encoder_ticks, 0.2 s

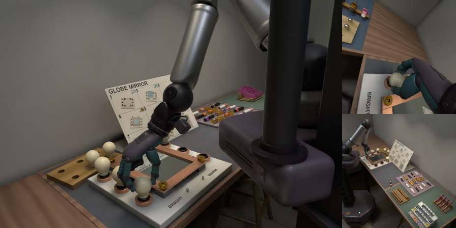R joints -24 46 42 131 12 -17 -58, 171 368 82, 0 0 -100, -7 100 0, 37, tips 16 20 124, 25 72 125, 6 73 125, -10 43 56, -22 42 51. Torso joints 732. Base. Camera -377 409 436, 93 -22 -31, -25 -97 -6
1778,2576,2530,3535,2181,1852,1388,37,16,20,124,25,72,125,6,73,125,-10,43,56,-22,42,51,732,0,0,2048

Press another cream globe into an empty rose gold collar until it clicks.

1768,2615,2514,3525,2167,1828,1381,23,21,64,106,22,48,118,6,51,117,-11,43,56,-21,42,51,731,0,0,2048
